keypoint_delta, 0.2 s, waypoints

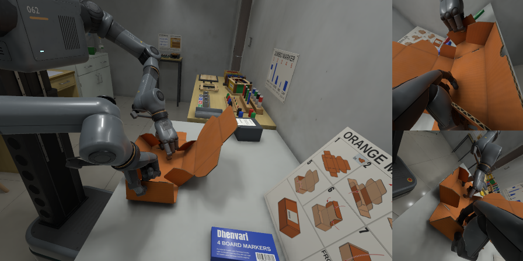R -103 388 379, 27 96 -11, 15 7 99, 0, tips 17 33 107, 24 48 107, 6 44 65, -13 41 58. L -83 443 621, 9 100 5, -57 1 82, 34, tips 17 -12 110, 27 -81 112, 6 -44 75, -13 -40 67. Base. Camera 1249, 4 47 88, 100 -8 0

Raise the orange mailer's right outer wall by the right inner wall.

R505503538492490459495498467t501508497i500496497m500501498r500500500 L500513501495499509501501502t500499500i500498503m500500501r500500500 B500500500
